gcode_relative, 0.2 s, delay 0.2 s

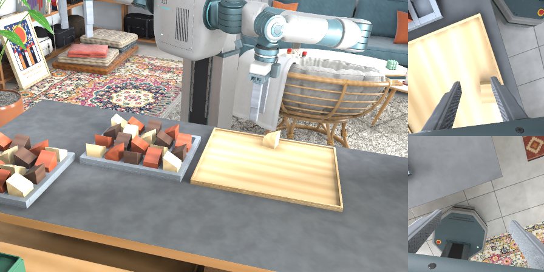R 513 -93 257, 0 0 -100, 0 -100 0, 128. L 343 549 117, 0 0 -100, -96 -26 0, 56. Base. Camera 1329 1114 620, -70 -54 -47, -64 77 7

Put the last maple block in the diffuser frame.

T2 G91 G1 X-4.6 Y4.5 Z-6.3 A0.1 B0.0 C-1.1 S55.8
